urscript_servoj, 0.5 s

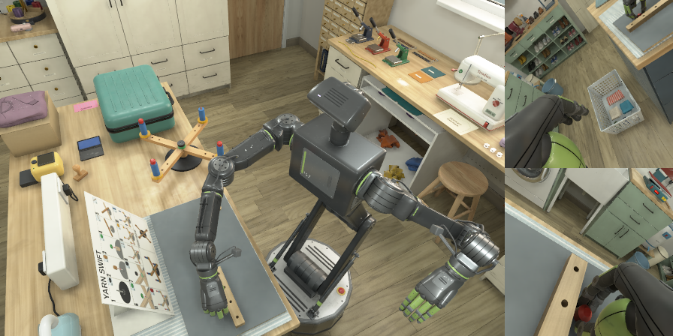R joints 86 5 -101 50 114 -45 -32, 602 63 25, -1 0 -100, 39 92 -1, 15, tips 15 31 126, 24 62 126, 7 61 126, -10 41 66, -21 39 60. L joints 126 129 -81 127 101 -97 -9, 201 475 205, 0 1 -100, -98 17 0, 96, tips 15 12 123, 21 -106 124, 4 -106 125, -13 -107 122, -28 -104 102. Torso joints 455. Base. Camera 814 460 1150, -46 -52 -72, -75 66 0
servoj([1.4998, 0.0878, -1.7711, 0.8649, 1.9836, -0.7931, -0.5518]) # right
rq_move(214) # right
set_thumb([0.015, 0.031, 0.126]) # right
set_index([0.024, 0.062, 0.126]) # right
set_middle([0.007, 0.061, 0.126]) # right
set_ring([-0.010, 0.041, 0.066]) # right
set_little([-0.021, 0.039, 0.060]) # right
servoj([2.2029, 2.2506, -1.4090, 2.2228, 1.7696, -1.6962, -0.1536]) # left
rq_move(0) # left
set_thumb([0.015, 0.012, 0.123]) # left
set_index([0.021, -0.106, 0.124]) # left
set_middle([0.004, -0.106, 0.125]) # left
set_ring([-0.013, -0.107, 0.122]) # left
set_little([-0.028, -0.104, 0.102]) # left
set_torso([0.455])
set_base([0.000, 0.000, 0.0000])

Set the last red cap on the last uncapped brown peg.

servoj([1.5534, 0.1260, -1.7806, 0.9373, 1.9821, -0.8040, -0.4952]) # right
rq_move(255) # right
set_thumb([0.016, 0.041, 0.122]) # right
set_index([0.023, 0.056, 0.125]) # right
set_middle([0.007, 0.058, 0.124]) # right
set_ring([-0.010, 0.041, 0.062]) # right
set_little([-0.020, 0.040, 0.056]) # right
servoj([2.2030, 2.2511, -1.4080, 2.2234, 1.7702, -1.6968, -0.1535]) # left
